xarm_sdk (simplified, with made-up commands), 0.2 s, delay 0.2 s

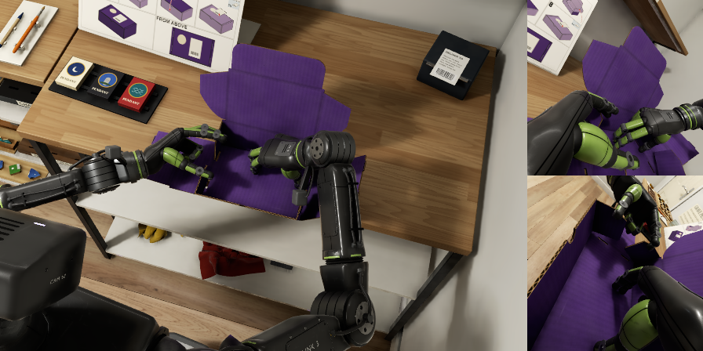R 530 -143 17, 12 1 -99, 7 100 2, 80, tips 14 -2 124, 23 94 126, 7 93 125, -10 41 65, -21 39 59. L 487 -16 79, 10 -98 -18, -99 -8 -12, 72, tips 22 -7 128, 23 -93 128, 7 -96 126, -10 -40 61, -21 -40 55. Base. Camera -35 -328 1068, 46 17 -87, 37 -93 1
right.set_servo_cartesian([529.8, -143.2, 16.9, 178.9, 6.8, 175.8])
right.set_gripper_position(712)
right.move_thumb(13.9, -1.8, 123.9)
right.move_index(23.2, 93.7, 125.7)
right.move_middle(6.7, 93.3, 125.4)
right.move_ring(-9.7, 40.7, 65.0)
right.move_little(-21.0, 39.1, 58.7)
left.set_servo_cartesian([486.8, -16.3, 78.8, -146.1, -77.7, -118.6])
left.set_gripper_position(638)
left.move_thumb(21.5, -7.5, 127.5)
left.move_index(23.0, -93.3, 127.5)
left.move_middle(7.2, -95.9, 126.0)
left.move_ring(-10.0, -40.0, 61.0)
left.move_little(-21.0, -39.8, 55.2)
base.move(0.0, 0.0, 0.0)

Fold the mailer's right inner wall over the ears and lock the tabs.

right.set_servo_cartesian([528.2, -144.2, 4.0, 180.0, 6.2, 175.9])
right.set_gripper_position(692)
right.move_thumb(14.7, 0.2, 124.3)
right.move_index(24.3, 93.5, 125.2)
right.move_middle(6.6, 93.0, 125.4)
right.move_ring(-9.8, 40.7, 65.1)
right.move_little(-20.7, 39.1, 58.8)
left.set_servo_cartesian([492.4, -15.0, 73.7, -145.8, -77.7, -118.9])
left.set_gripper_position(596)
left.move_thumb(15.2, -10.3, 126.1)
left.move_index(23.0, -90.6, 126.9)
left.move_middle(6.4, -92.6, 126.0)
left.move_ring(-10.0, -40.9, 57.0)
left.move_little(-21.3, -40.6, 52.5)
base.move(0.1, -0.1, 0.0)
